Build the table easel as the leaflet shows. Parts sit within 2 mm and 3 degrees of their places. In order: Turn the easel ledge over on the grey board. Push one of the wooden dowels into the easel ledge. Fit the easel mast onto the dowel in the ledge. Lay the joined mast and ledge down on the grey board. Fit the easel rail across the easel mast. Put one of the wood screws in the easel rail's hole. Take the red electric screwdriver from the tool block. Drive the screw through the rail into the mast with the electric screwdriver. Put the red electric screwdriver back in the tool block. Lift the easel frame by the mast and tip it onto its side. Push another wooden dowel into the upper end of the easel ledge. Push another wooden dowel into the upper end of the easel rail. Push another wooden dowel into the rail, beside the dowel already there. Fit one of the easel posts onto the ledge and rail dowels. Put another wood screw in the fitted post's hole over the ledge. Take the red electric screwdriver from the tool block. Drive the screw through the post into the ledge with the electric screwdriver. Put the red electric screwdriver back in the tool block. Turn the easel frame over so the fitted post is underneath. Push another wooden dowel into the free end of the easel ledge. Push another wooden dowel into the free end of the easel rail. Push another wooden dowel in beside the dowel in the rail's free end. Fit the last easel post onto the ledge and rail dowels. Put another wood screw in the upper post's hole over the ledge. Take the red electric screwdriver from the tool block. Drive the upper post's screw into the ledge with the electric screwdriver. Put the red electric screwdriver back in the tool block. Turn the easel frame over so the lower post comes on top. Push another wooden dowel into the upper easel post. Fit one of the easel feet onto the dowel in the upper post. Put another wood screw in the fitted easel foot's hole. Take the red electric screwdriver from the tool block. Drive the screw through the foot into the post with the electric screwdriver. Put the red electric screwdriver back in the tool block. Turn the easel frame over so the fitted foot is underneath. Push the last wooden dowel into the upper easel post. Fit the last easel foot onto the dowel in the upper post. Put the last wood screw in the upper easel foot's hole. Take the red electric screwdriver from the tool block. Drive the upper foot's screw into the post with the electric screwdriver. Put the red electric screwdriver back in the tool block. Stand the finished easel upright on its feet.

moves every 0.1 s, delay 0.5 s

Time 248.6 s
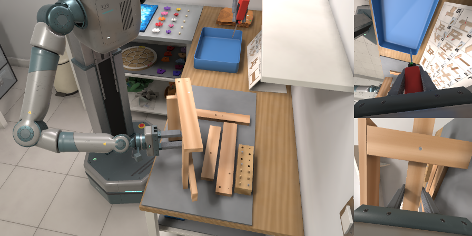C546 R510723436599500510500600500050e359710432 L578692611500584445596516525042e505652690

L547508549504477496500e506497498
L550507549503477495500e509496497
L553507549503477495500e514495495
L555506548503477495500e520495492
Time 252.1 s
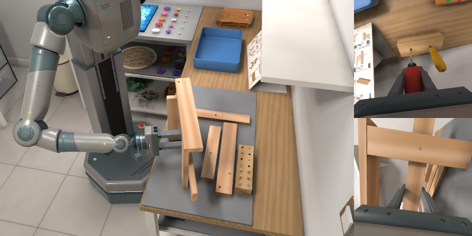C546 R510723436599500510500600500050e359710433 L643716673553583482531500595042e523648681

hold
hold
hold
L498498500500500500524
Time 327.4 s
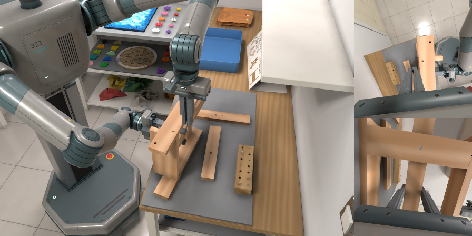C546 R505718433592500460500400500050e425677389 L501671409503600499407503537006e514593493

hold
hold
hold
hold
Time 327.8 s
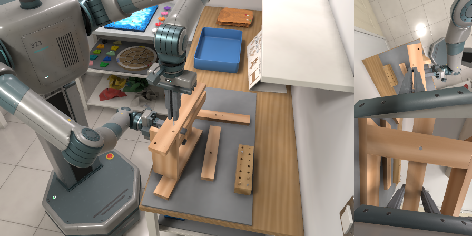C546 R505718433592500460500400500050e425677389 L494668408500600500408501539006e512591491

hold
L499505500
L499511500
L499514500
L498513500
L498512501
L498512501
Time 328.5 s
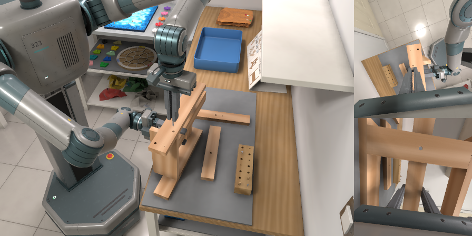C546 R505718433592500460500400500050e425677389 L494668408500600499408500539006e513592491

L499512500
L498512500
L498512500
L498511500e501505497
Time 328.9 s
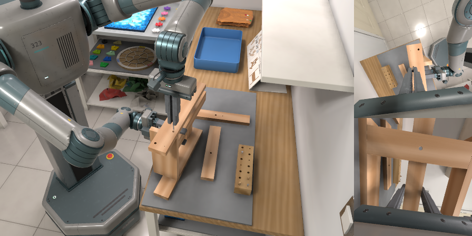C546 R505718433592500460500400500050e425677389 L494673408500600499408500539006e514594490

L499507500
hold
L498501500
hold
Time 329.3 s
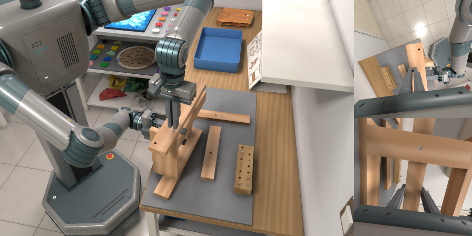C546 R505718433592500460500400500050e425677389 L494678408500600499408500539006e514597490

hold
L498500500500500501540
L498500500500500501540
L498499500500500500540
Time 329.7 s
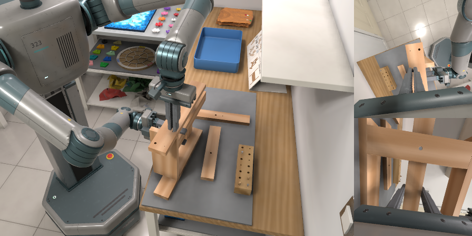C546 R505718433592500460500400500050e425677389 L494679408500600499408500539006e514597490

L498495500500500500523
L498487500500500499500
L498479500
L498474500
L498474501500500500500
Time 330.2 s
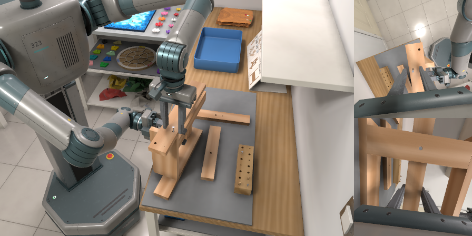C546 R505718433592500460500400500050e425677389 L494680408499600500408499539051e515597490

L498481500
hold
L498497500
hold
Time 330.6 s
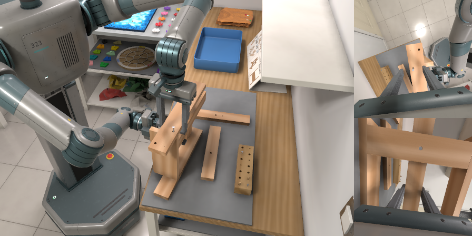C546 R505718433592500460500400500050e425677389 L494674408500600499408500539065e514594490

hold
hold
R498498499
R498498498 B499501500
